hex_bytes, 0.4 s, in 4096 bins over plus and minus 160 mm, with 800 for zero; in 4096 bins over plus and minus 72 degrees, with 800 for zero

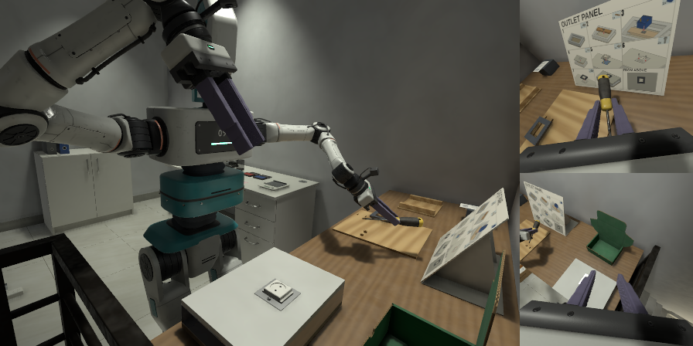R -15 46 421, 54 83 -9, -30 10 -95, 50. L 509 358 889, 78 62 -7, -25 21 -95, 26. Base. Camera 1296, 1 23 97, 100 -4 0

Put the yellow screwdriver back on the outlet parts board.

7E68796807CD8A17539B05653238EF9AD77B5F1FFF800800800
